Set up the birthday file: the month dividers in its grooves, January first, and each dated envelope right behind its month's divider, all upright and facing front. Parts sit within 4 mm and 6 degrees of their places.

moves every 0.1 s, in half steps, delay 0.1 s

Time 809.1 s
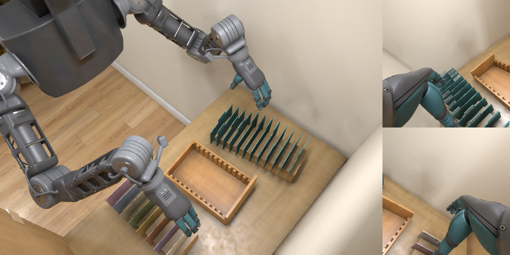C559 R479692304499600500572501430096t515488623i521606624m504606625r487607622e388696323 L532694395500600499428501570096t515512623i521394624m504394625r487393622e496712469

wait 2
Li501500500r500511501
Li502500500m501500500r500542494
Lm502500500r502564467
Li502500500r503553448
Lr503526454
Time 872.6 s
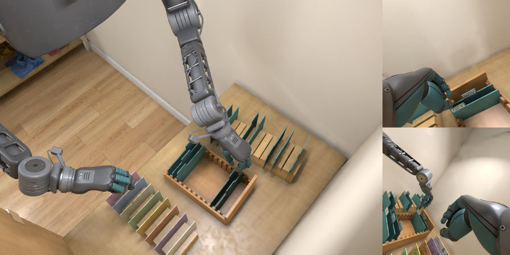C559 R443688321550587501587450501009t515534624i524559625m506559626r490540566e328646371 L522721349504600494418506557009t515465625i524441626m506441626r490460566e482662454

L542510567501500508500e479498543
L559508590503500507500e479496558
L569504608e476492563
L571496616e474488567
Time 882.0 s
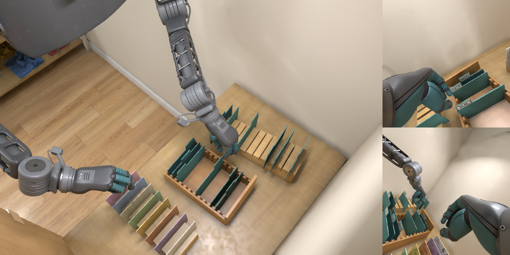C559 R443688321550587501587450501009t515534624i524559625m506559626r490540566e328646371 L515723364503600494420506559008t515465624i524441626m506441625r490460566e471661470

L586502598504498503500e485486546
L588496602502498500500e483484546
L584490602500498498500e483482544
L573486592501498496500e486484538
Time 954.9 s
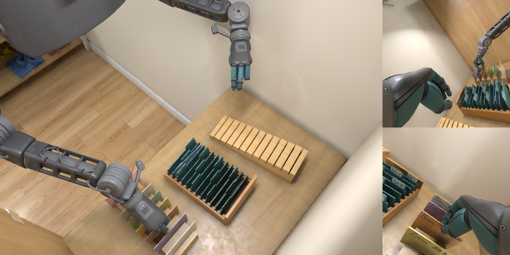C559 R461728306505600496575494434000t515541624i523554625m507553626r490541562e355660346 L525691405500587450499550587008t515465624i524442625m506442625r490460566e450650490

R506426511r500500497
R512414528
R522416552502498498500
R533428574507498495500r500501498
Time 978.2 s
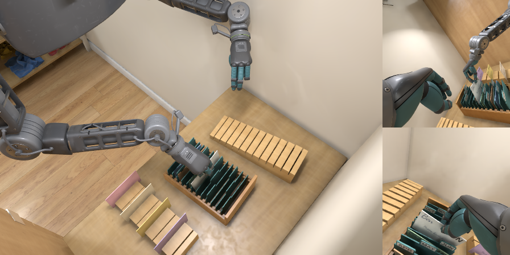C559 R495724346518598508577491437000t515541624i524553625m506553625r490543556e377663346 L524691405500587450499550587008t515465624i524442625m506442625r490460566e450650490

R500530500493504503500
R508530513487506508500
R515534522482506511500
R515536522480506513500
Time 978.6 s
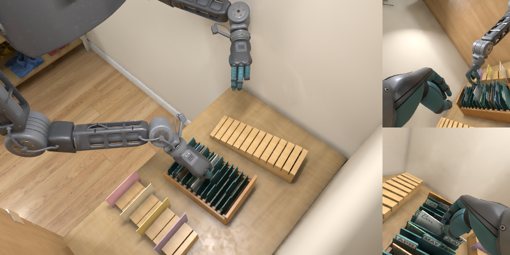C559 R496731348514599500575490435000t515541624i524553625m506553625r490543556e382664350 L525691405500587450499550587008t515465624i524442625m506442625r490460566e450650490

R510526516487504508500
R505514507
hold
hold
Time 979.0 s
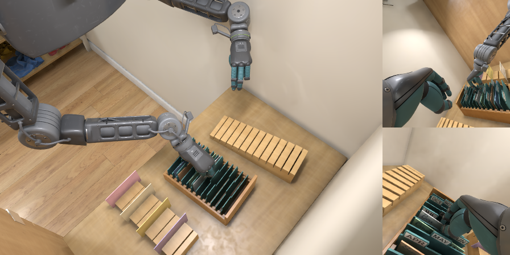C559 R497735349510599494574488434000t515541624i524553625m506553625r490543556e387664354 L524691405500587450499550587008t515465624i524442625m506442625r490460566e450650490

hold
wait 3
Rt500506498i499497499m500498499
Rt499500500i500499500m500499500
Rt500498500i500502500m500502500
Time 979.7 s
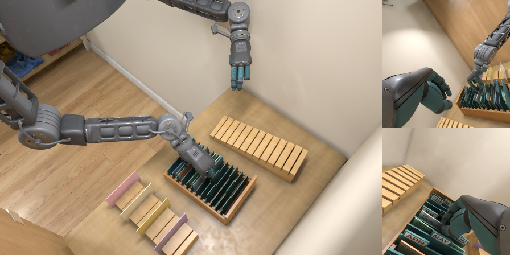C559 R497734349510599494574488434000t515540624i524553625m506553625r490543556e387664353 L524691405500587450499550587008t515465624i524442625m506442625r490460566e450650490

Rt500496500i500504500m500504500
hold
Ri500503500m500503500
Rm500502500r500498505
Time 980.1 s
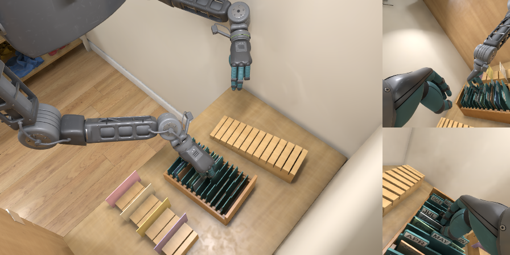C559 R497734349510599494574488434004t515537624i524557625m506556625r490543556e387664353 L524691405500587450499550587008t515465624i524442625m506442625r490460566e450650490

Rr500499505
Rr500500507
Rt500499500r500499506
hold
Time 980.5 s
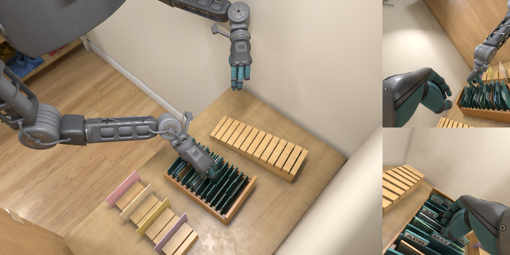C559 R497734349510599494574488434007t515536624i524558625m506558625r490542562e387664353 L524691405500587450499550587008t515465624i524442625m506442625r490460566e450650490

Rr500499503
hold
R500490500i500501500
R500472500
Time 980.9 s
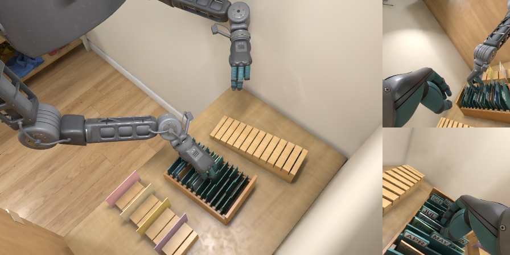C559 R497734349510599494574488434008t515535624i524558625m506558625r490541566e386664353 L524691405500587450499550587008t515465624i524442625m506442625r490460566e450650490

R500452500
R500440500
R500448500
R500474500
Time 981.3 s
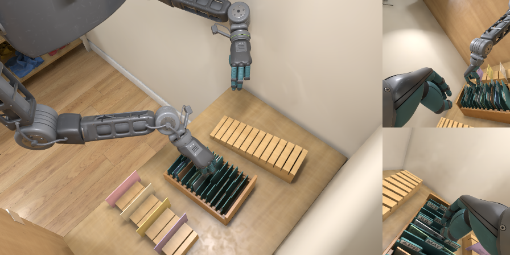C559 R497723350510599494574488434008t515535624i524559625m506558625r490541566e384664353 L524691405500587450499550587008t515465624i524442625m506442625r490460566e450650490

R500494500
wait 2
R499500496
R487506476502500502500
R469512441501502504500
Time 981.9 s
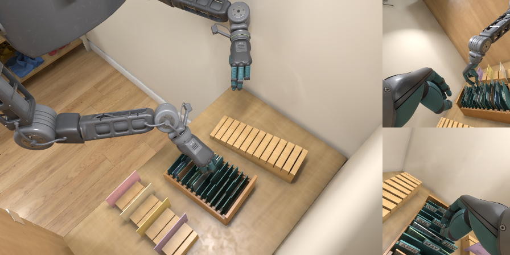C559 R496723349510599494574489434008t515535624i524559625m506558625r490541566e383664352 L525691405500587450499550587008t515465624i524442625m506442625r490460566e450650490

R448512401503502507500
R436506377503500507500
R434494364503500507500
R439484371
